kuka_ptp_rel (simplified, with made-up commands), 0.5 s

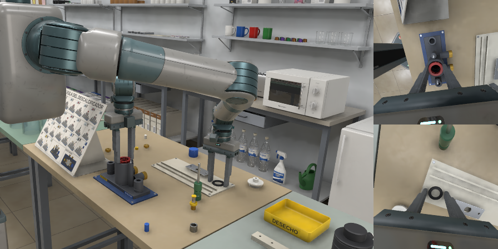R joints 81 33 -113 83 -95 61 40, 647 -235 18, 0 0 -100, -22 98 0, 57. L joints 86 7 -112 125 -107 74 32, 361 -33 115, 0 0 -100, 100 1 0, 45. Torso joints 862. Base. Camera -276 -1027 590, 66 70 -28, 74 -67 5

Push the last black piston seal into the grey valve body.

R: PTP_REL {A1 -0.01, A2 -0.02, A3 0.03, A4 -0.10, A5 0.10, A6 0.04, A7 -0.12}
R: GRIP(19.7)
L: PTP_REL {A1 0.03, A2 0.05, A3 -0.02, A4 0.07, A5 0.02, A6 0.04, A7 0.05}
L: GRIP(55.5)
